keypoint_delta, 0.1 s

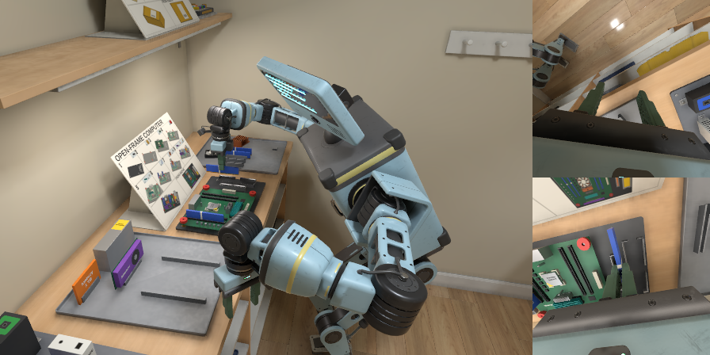R -161 688 1288, 0 100 1, 19 -1 98, 5. L -44 674 590, 0 100 0, -82 -1 -57, 58. Base. Camera 786, 1 50 87, 100 -2 0

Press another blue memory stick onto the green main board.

R493496436501500503499500493 L500500500500500500500500500 B500500500
